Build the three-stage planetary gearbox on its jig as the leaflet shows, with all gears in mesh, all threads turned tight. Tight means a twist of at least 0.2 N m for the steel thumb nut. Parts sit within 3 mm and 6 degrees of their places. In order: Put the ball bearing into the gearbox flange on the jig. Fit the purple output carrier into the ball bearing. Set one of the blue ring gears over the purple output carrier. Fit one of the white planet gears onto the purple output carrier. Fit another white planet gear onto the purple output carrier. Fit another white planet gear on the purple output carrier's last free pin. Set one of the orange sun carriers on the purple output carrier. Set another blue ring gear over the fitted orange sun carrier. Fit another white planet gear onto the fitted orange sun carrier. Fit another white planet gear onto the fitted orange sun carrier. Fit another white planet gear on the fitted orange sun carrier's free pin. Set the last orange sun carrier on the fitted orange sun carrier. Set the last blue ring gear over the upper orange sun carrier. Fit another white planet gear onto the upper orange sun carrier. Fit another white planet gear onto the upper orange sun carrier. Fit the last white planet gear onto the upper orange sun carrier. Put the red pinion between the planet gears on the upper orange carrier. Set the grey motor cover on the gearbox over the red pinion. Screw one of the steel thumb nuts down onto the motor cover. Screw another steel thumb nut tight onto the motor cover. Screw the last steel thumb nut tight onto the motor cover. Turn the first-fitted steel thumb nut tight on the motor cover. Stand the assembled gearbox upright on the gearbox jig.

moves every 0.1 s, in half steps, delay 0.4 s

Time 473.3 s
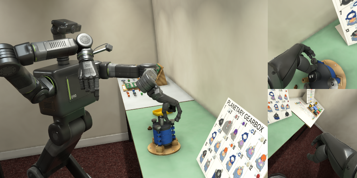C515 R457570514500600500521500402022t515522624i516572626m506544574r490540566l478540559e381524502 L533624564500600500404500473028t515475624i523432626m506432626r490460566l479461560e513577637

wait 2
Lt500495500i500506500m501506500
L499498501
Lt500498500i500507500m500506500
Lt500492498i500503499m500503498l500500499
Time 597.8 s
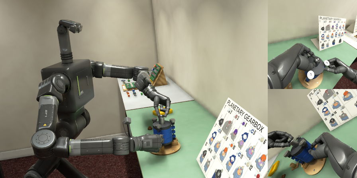C515 R514637549533527591594504465000t516539624i517554626m507546564r490543556l477542551e399613509 L522618567486569429402498517004t508467624i521438627m507457565r491460559l478459554e502588685

R500494508 L493502499
L494502500
R500496508 L496502504
R499496507 L497500509
L500496514
Rt507534482 L500492517
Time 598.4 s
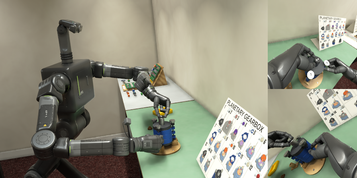C515 R514637549533527591594504465000t516539624i517554626m507546564r490543556l477542551e399613509 L522619567486569429402498517004t508467624i521438627m507457565r491460559l478459554e502589685

R499498504 L500492514
hold
hold
hold
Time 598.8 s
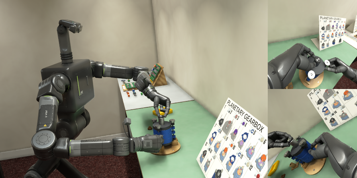C515 R514637550533526591594503465000t516539624i517554626m507546564r490543556l477542551e399614509 L522618569486569429402498518002t511466625i521440626m507457565r491460559l478459554e502589687

hold
Rt507534482
L500498506
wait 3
R499500504t504518493i503481492m500500499l501500500 L502492513t501507500i494493500m500498509r499500506l501502505
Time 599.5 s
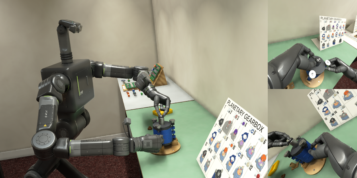C515 R514637550533526591594503465000t516539624i517554626m507546564r490543556l477542551e399614509 L523618570485569429402498518000t514463624i521443625m507457565r491460559l478459554e502589688

R499502501t499500500i500499500m500500501l500500501 L505484521t501513500i495488500e503482517
Rt500499500i500501500m500500501l500500501 L508472532t501517500i496483500m500499508
Rt500498500i500502500m499500501l501500500 L509466537i497488500r500499502
Rt500497500i500503500l501500500 L512462542
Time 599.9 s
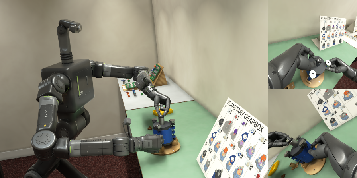C515 R514637550533526591594503465000t517539624i517554626m507546564r490543556l477542551e399614509 L523618570485569429402498518000t514464624i521443625m507457565r491460559l478459554e502589688

Rt500496500i500504500m500500499 L511460544i499497500r500499501
Rt499490501i498512500m500498502r500499504l502499503 L512460542
R497498503t499482500i498520499m500498504r500499505l502498505 L512460539
R496498499t498473500i497529498m499499504r500499505l502498506 L511466535
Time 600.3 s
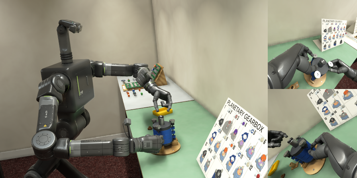C515 R514638549532526591594504466000t516538624i517554626m507546565r490543556l476542552e399614509 L525613576486568429402498518023t515480624i516427625m507456574r490461565l478461559e502585693

R494496492t498469501i496531499m499498503r500499505e497488494 L508472532
R491490480t498472503i496527502m499497502r500499505l502500503e494486492 L505478524
R487484473t499495501i499504502m500498503r500500502 L502482518
R484478468t500507501i501493502r500500502l501500501 L502488513
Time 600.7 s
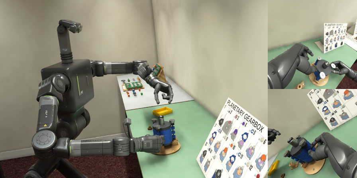C515 R514638550532527591594504466000t517537622i518556623m507546571r490542560l477540555e399614509 L528605584486569429402498518026t515481624i515425625m507456575r490460566l478461560e502580701

R482470464r500499501 L502490510
R482464461r500499501
R482460464t500502500i500498500
R485460469
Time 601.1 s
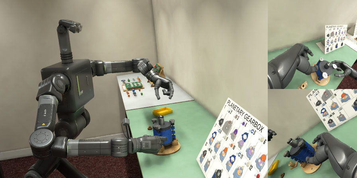C515 R512636546532527591594504466036t515512624i514581625m506544574r490541565l479539559e397612508 L529602589485569429402498518026t515481624i515425625m507456574r490460566l479461559e501578705

R488464478
R491474486
R494482492
hold
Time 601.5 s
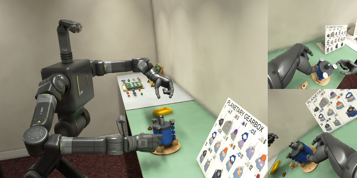C515 R509629537532527591594504465027t515518625i515576625m506544574r490540566l479539559e394607505 L529601589485569429402498518026t515481624i515425625m507456574r490460566l479461559e501577706

hold
hold
hold
hold
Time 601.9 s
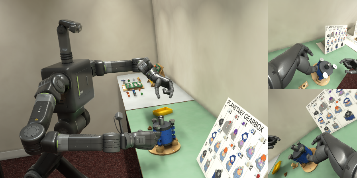C515 R508625534532527591594504465026t515519624i515575625m506544574r490540566l479539559e392604504 L529601589485569429402498518026t515481624i515425625m507456574r490460566l479461559e501577706

R500498506
hold
hold
R497496503
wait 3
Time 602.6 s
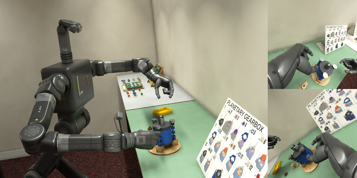C515 R508625535532527591594504466026t515519624i515575625m506544574r490540566l479539559e392604504 L529601589485569429402498518026t515481624i515425625m507456574r490460566l479461559e501577706

hold
hold
hold
hold
hold
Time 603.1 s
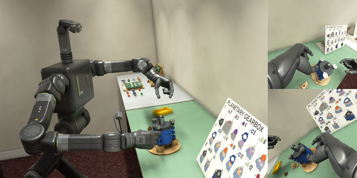C515 R508625535532527591594504466026t515519624i515575625m506544574r490540566l479539559e392604504 L529601589485569429402498518026t515481624i515425625m507456574r490460566l479461559e501577706

hold
hold
hold
hold
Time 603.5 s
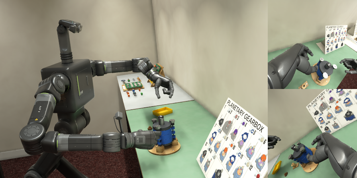C515 R508625535532527591594504466026t515519624i515575625m506544574r490540566l479539559e392604504 L529601589485569429402498518026t515481624i515425625m507456574r490460566l479461559e501577706

done
